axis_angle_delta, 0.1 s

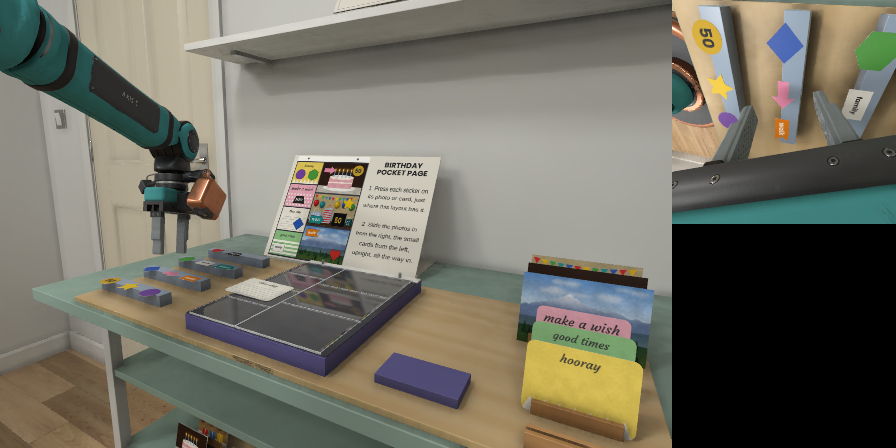R 682 78 81, -22 -4 -97, 98 -1 -22, 61. Camera -8 -464 288, 95 26 -19, 26 -97 0

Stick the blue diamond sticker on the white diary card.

position: 0.6 3.4 -0.3; rotation: 0.04 -0.64 -0.76 13.4
